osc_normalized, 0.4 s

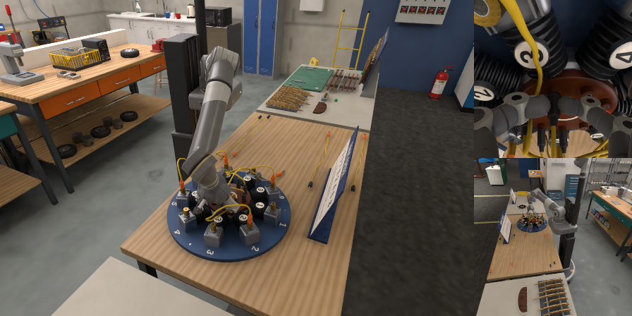R 297 -564 929, 9 40 -91, -94 32 5, 7, tips 0 -16 157, 30 95 176, 0 15 161, -30 94 176. Base. Camera 571 -1275 1644, -25 79 -56, 96 29 0

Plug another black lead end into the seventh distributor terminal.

[0.001, 0.003, -0.001, -0.015, -0.007, 0.001, 0.88, 0.000, -0.228, 0.171, 0.000, 0.122, -0.070, 0.000, 0.297, 0.244, 0.000, 0.116, -0.068, 0.000, 0.000, 0.000]
